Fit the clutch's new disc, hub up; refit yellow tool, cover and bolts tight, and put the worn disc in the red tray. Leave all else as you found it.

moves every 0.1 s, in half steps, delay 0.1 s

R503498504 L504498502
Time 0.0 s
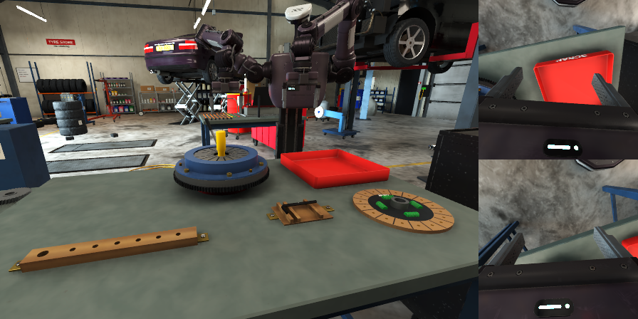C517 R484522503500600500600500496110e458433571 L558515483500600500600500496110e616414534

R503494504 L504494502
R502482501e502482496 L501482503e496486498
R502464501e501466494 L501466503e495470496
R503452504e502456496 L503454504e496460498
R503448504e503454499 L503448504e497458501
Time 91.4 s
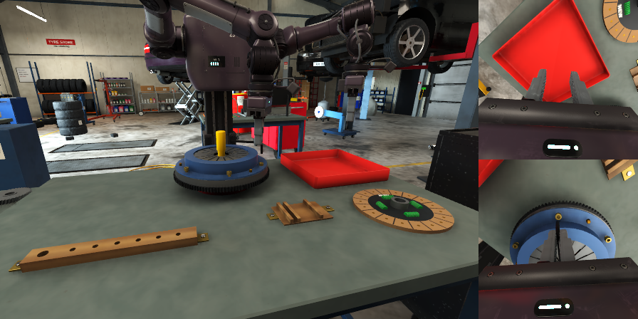C517 R512534411496600502472501404005e447434421 L586521436500600500456500410037e607435505

hold
hold
hold
R497516501504500520500
R497532501508498535500
R504530502507498528500
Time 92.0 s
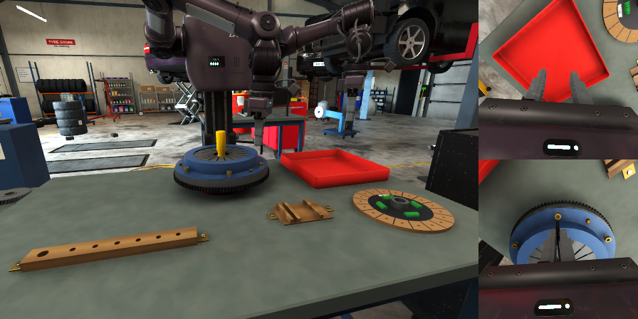C517 R512537411487599504472500404005e458437424 L586521436500600500456500410037e607435504

R504518502502500514500
R497508501499500506500
R493504501
R497502501
R504502500501500498500
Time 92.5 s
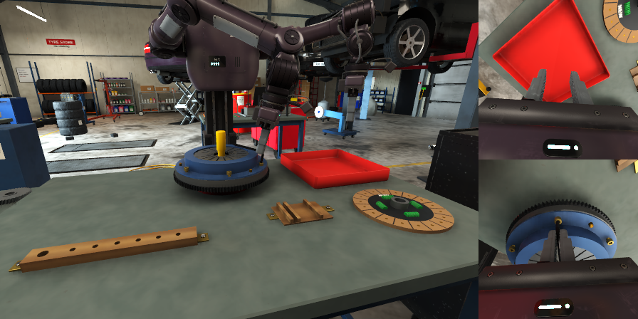C517 R513540411476597506473499404005e465440428 L586521436500600500456500410037e607435504

R502504501499496488500
R496502503493494477500
R493502505492502470500
R491502505493510472500
R494500504497506483500
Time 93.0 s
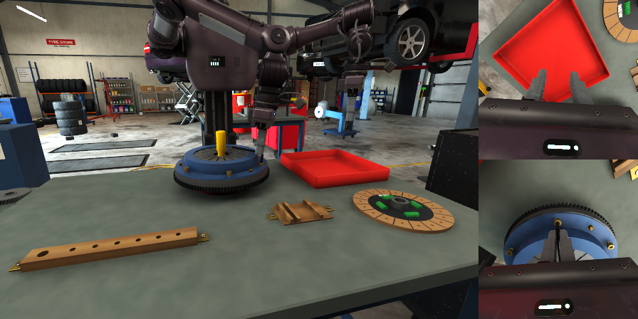C517 R513541411490599502473499404005e454438422 L586521436500600500456500410037e607435504

R496498505500498496500
hold
hold
R498498504500498500500
hold
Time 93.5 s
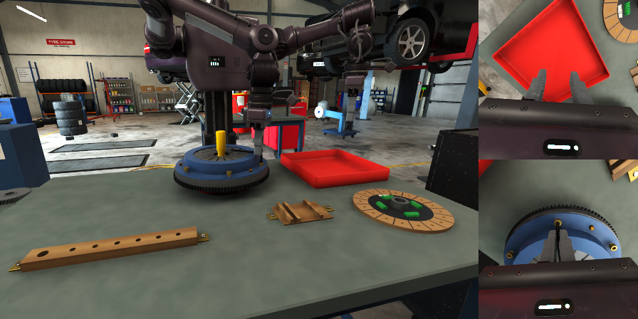C517 R512541411496600500472499404005e448438420 L587521436500600500456500410037e608435505

hold
R496502503501496498500
R496504503501486498500
R496502500500456500500
R497500496500424500500e519476511
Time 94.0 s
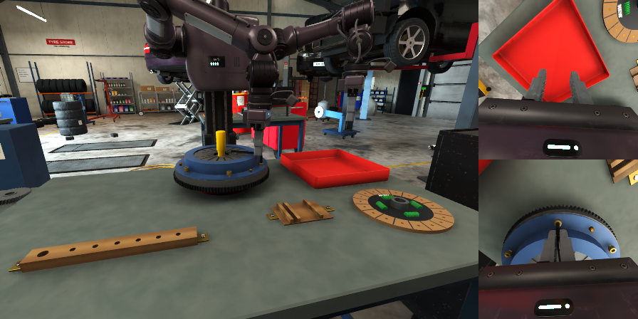C517 R512542411497600500477499403005e448438420 L586521436500600500456500410037e608435505

R498500495502408501500
R500498496499402502500
R502498496500400500500
R502498496500408500540
R501498498500442500540
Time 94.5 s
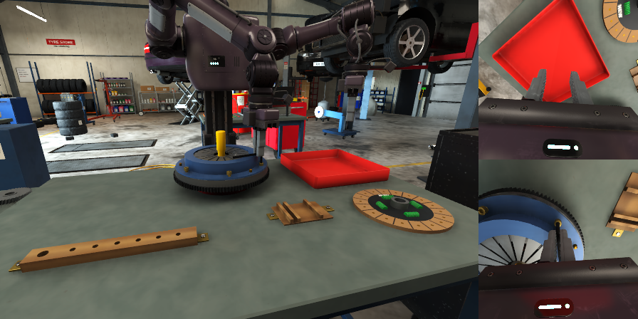C517 R512542409497600498558500418005e452430423 L587521436500600500456500410037e608435504

R499498502500480500540
R498498504500498500540
R496498503500500500540
R496498500500500500540
R498500499500502500540
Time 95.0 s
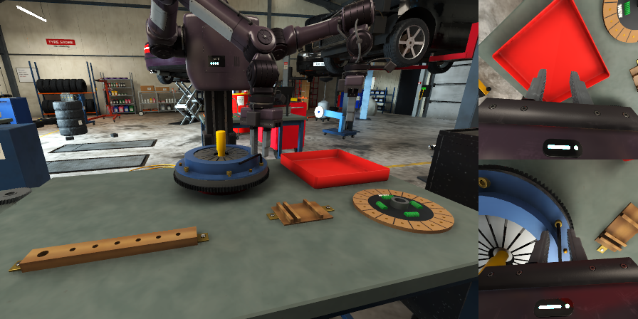C517 R513542409498600497577500436042e453428425 L587521436500600500456500410037e607435504

R498500499500502500540
R497498501500500500540
R496498503498500499530
hold
hold
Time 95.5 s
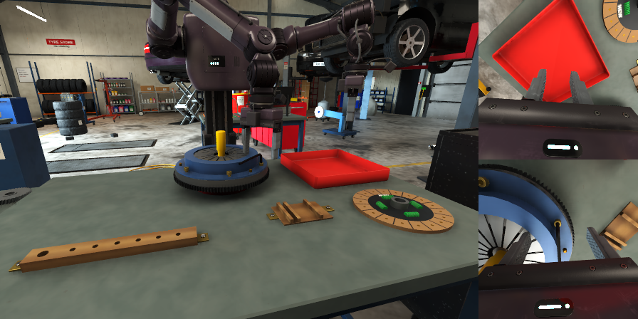C517 R513542409498600497577500436095e453428425 L587521436500600500456500410037e607435504

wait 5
R497498501
R496498500
hold
hold
hold
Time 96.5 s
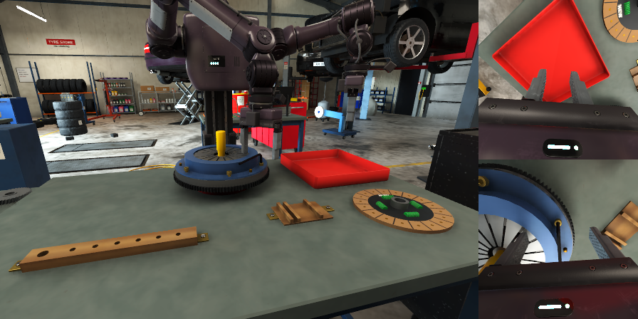C517 R513542408498600497577500436096e453428425 L586521436500600500456500410037e607435504

R515496463503500495500e505526494
R534496430503500493500e514540493
R535498432503506495500e525542499
R532498456501512498500e534544503
R545498480498516499500e544548510
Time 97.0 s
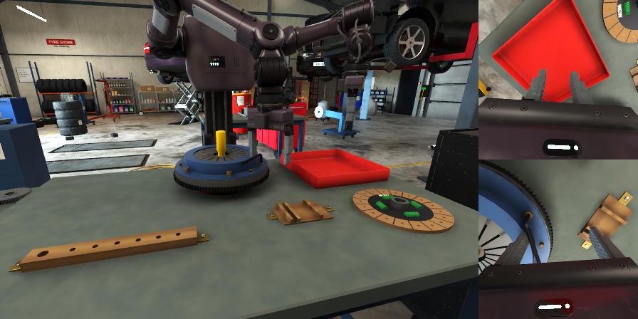C517 R520542395501600499574499432096e457437424 L587521436500600500456500410037e607435504

R556498507497516501500e557546520
R545502546497514507500e555542524
R522506575498514514500
R493508565496508518500
R472508540497502516500
